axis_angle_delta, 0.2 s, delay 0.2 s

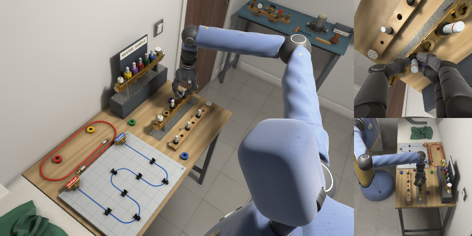R 780 -494 134, -1 0 -100, 60 80 0, 13, tips 0 -18 176, 15 18 178, -15 17 177. Camera 85 301 1118, 45 -49 -75, -67 -74 9

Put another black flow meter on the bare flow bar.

position: -0.2 0.1 -0.2; rotation: -0.01 -0.01 -1.00 43.2; gripper: 0.0; thumb: 0.0 1.7 -0.8; index: 0.0 -1.5 -0.6; middle: 0.0 -1.5 -0.6
